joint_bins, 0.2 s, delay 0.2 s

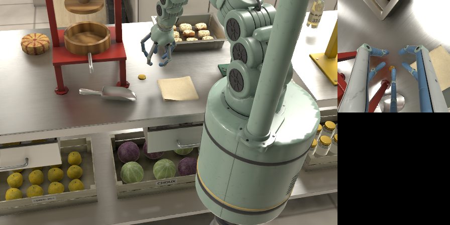R joints 30 22 3 20 -4 5 -159, 552 -331 974, 29 -18 -94, -56 76 -32, 52, tips 0 -33 192, 31 -10 192, 19 26 191, -19 26 192, -31 -10 192. Torso joints 352. Camera -188 808 1898, 37 -64 -67, -84 -54 5

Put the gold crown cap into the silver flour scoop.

126 130 128 123 130 136 128 74 128 128 128 128 128 128 128 128 128 128 128 128 128 128 128 128
